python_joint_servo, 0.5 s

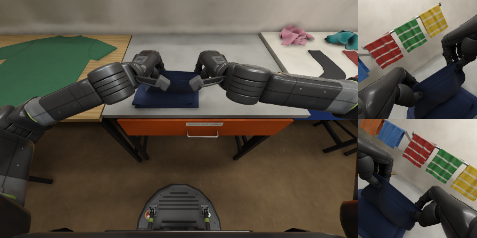R joints 94 45 -84 128 26 -70 84, 529 -68 325, 46 22 -86, 85 16 50, 0, tips 16 37 124, 21 50 126, 7 50 126, -13 48 122, -27 49 109. L joints 76 40 -63 128 24 -76 69, 530 63 325, 46 -23 -86, -85 16 -50, 0, tips 15 -39 124, 22 -54 127, 2 -50 126, -13 -46 122, -28 -49 109. Torso joints 192. Base. Head 0 49. Camera 144 0 630, 54 0 -84, 0 -100 0
right.servo_j([1.646, 0.781, -1.463, 2.242, 0.449, -1.224, 1.458])
right.gripper.move(0.000)
right.move_thumb(0.016, 0.037, 0.124)
right.move_index(0.021, 0.050, 0.126)
right.move_middle(0.007, 0.050, 0.126)
right.move_ring(-0.013, 0.048, 0.122)
right.move_little(-0.027, 0.049, 0.109)
left.servo_j([1.323, 0.698, -1.101, 2.237, 0.411, -1.333, 1.206])
left.gripper.move(0.000)
left.move_thumb(0.015, -0.039, 0.124)
left.move_index(0.022, -0.054, 0.127)
left.move_middle(0.002, -0.050, 0.126)
left.move_ring(-0.013, -0.046, 0.122)
left.move_little(-0.028, -0.049, 0.109)
torso.move(0.192)
base.move(0.000, 0.000, 0.000)
head.move(0.001, 0.849)

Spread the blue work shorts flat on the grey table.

right.servo_j([1.458, 0.801, -1.573, 2.378, -0.009, -1.310, 1.623])
right.move_thumb(0.020, 0.077, 0.103)
right.move_index(0.019, 0.026, 0.114)
right.move_middle(0.005, 0.037, 0.119)
right.move_ring(-0.013, 0.047, 0.121)
right.move_little(-0.027, 0.048, 0.109)
left.servo_j([1.102, 0.747, -1.197, 2.374, -0.028, -1.297, 1.344])
left.move_thumb(0.020, -0.076, 0.103)
left.move_index(0.018, -0.025, 0.113)
left.move_middle(0.005, -0.038, 0.119)
left.move_ring(-0.013, -0.047, 0.122)
